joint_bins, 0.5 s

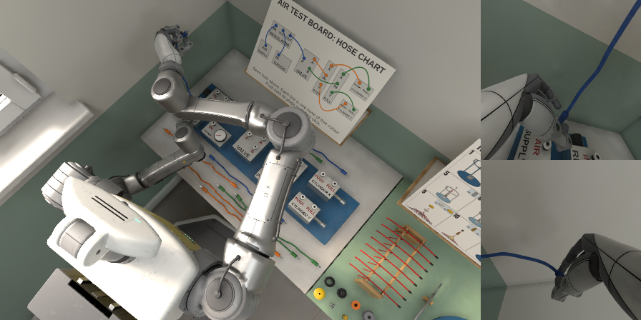R joints 97 12 -88 100 2 -70 53, 602 294 1208, 90 5 -43, 16 89 43, 0, tips 18 40 122, 19 62 123, 7 49 68, -11 47 60. L joints -1 15 -27 107 -51 -82 147, 560 332 851, 85 11 -52, 12 -99 0, 17, tips 16 -28 122, 17 -74 124, 7 -47 80, -11 -44 71. Torso joints 756. Base. Camera 182 -265 2036, 22 23 -95, 56 -83 -7

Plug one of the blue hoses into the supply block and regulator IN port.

128 128 128 128 128 128 128 0 127 128 128 128 128 128 128 128 128 128 128 128 131 128 129 125 129 129 128 34 128 126 128 128 130 128 128 128 128 128 128 128 128 128 128 128
